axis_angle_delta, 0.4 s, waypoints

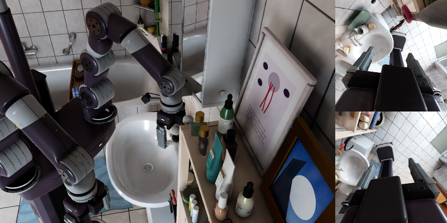R 395 -189 1296, 0 0 -100, 0 -100 0, 94. L 395 189 1296, 0 0 -100, 0 -100 0, 94. Camera 815 -446 2066, -42 62 -66, 83 56 0

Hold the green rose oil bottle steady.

right position: 0.0 0.0 7.3; rotation: 0.08 -1.00 0.03 0.1
left position: 0.0 0.0 7.2; rotation: -0.03 -1.00 0.09 0.1
